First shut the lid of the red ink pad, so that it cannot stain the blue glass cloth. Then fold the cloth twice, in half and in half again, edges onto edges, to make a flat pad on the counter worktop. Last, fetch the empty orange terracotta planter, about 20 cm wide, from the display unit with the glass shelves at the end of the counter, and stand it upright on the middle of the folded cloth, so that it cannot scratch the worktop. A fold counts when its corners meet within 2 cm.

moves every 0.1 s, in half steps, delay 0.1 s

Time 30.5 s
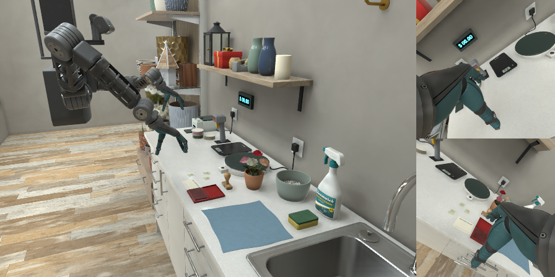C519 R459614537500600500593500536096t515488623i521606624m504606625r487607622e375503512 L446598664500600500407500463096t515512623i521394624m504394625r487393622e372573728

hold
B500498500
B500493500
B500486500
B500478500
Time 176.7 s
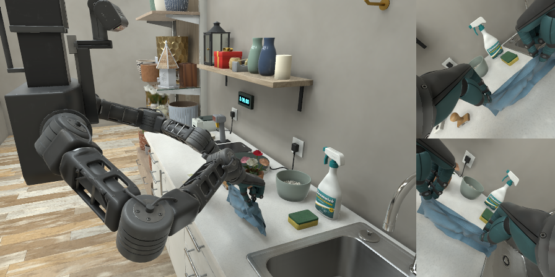C519 R537632465511599506588487546000t515539625i516553626m507545563r490543556e468588370 L522632503512599503404513473000t515462625i521450626m504452626r487453622e435589566

R548448516505500491500 L546448520502500491500
R539460514504500493500 L538462515504500493500
R529472510503500494500 L527472511503500494500
R514486505 L513486506
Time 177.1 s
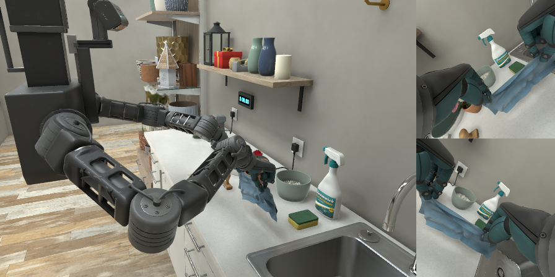C519 R547621469517598509587481545000t515539625i516553626m507545563r490543556e472587374 L532621506518598505405519474000t515462625i521450626m504452626r487453622e437582565

R504496501
hold
hold
hold
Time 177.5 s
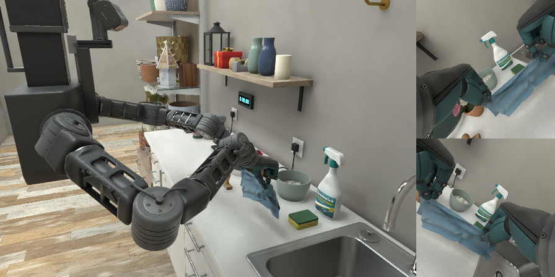C519 R549619469518598509587479545000t515539625i516553626m507545563r490543556e473587375 L534619507519598506406520474000t515462625i521450626m504452626r487453622e437581564

hold
hold
hold
hold
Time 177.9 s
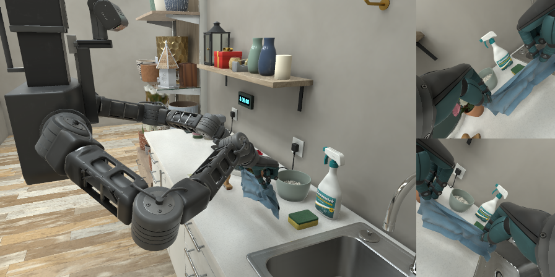C519 R549619469519598509587479545000t515539625i516553626m507545563r490543556e473587375 L534619507519598506406520474000t515462625i521450626m504452626r487453622e437581564

hold
hold
hold
hold
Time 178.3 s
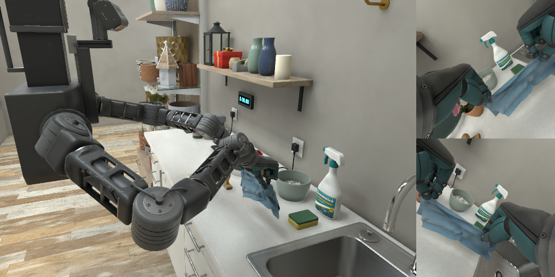C519 R549619469519598509587479545000t515539625i516553626m507545563r490543556e473587375 L534619507519598506406520474000t515462625i521450626m504452626r487453622e437582564

R509502511504500493500 L511502512502500491500
R521504522509500484500 L521504522506500481500
R528508531514500475500 L527508533509500473500
R527514533516500471500 L527514533508500467500
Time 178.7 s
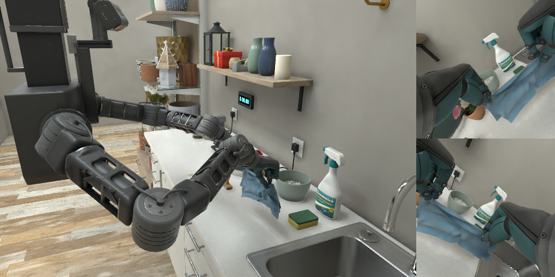C519 R551620472524596512586473544000t515539625i516553626m507545563r490543556e473589376 L536619509525596507407527474000t515462625i521450626m504452626r487453622e437582566

R509532519514500472500 L511532521508502470500e484524518
R489550506512500478500 L490550508506502476500e484528515
R467560492509500484500 L470560492505500483500
R455558484506500487500 L457560485504498487500
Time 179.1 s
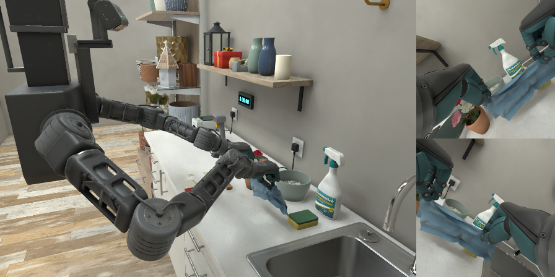C519 R554626476541589521579454541000t515539625i516553626m507545563r490543556e469596377 L539625514545588512415547477000t515462625i521450626m504452626r487453622e433587569

R449554478505500491500e459520465 L449556478502500489500
R447552479504500493500 L445554477502500491500
R445548477504500493500 L444552479503500494500
R444548476503500494500 L442548477503500494500e483530501
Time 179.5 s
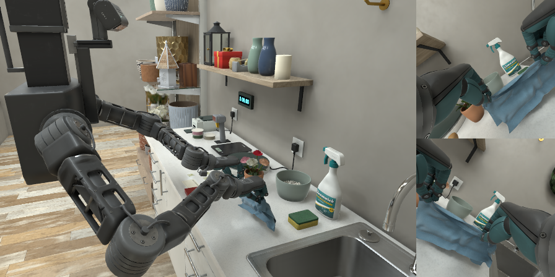C519 R544638473548584524575446539000t515539625i516553626m507545563r490543556e460602371 L529637510552584514419554478000t515462625i521450626m504452626r487453622e429596570

R444548476501500496500 L444548476e484526499
R445548477503500497500 L445548477501500496500e484528497
R447550479 L447550479
R448552477 L448552480
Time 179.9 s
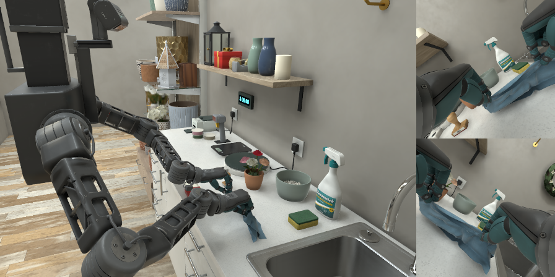C519 R532648468551582526573443538000t515539625i516553626m507545563r490543556e451605365 L517647505556582515421558478000t515462625i521450626m504452626r487453622e425602570

R449548478 L449550478
R452542481 L451544480
R461532484e480498487 L458532484e490516493
R471520487e488494489 L470520489
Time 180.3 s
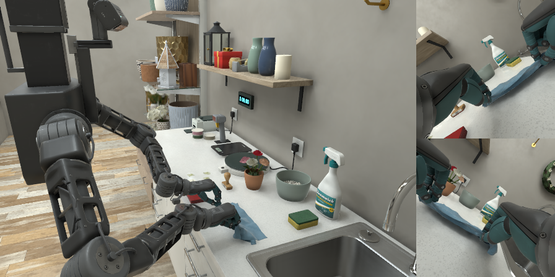C519 R521658463551582526573443538000t515539625i516553626m507545563r490543556e444607361 L506657501556582515421558478000t515462625i521450626m504452626r487453622e421609569

R485508492 L485508492
R494504497 L494504497
hold
hold
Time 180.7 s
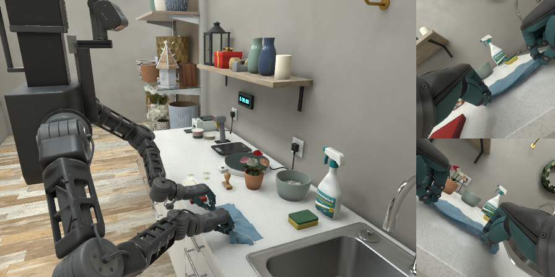C519 R516661462551582526573443538000t515539625i516553626m507545563r490543556e442606360 L502660499556582515421558478000t515462625i521450626m504452626r487453622e420610568

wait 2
Rt501518493i503483493m500500501r500500501 Lt502482493i499510496m500504498r500498500
Rt501503497i501498498m500499505r500499504 L500498500t501496497i500496500m500491500r500493500
R499500499t500486499i499516500m500498510r500497507 Lt500514499i501483501m500479500r499476501
R496500499t500480500i499521501m499500508r500499506 L499498499t500520500i501477500m500476500r499475500
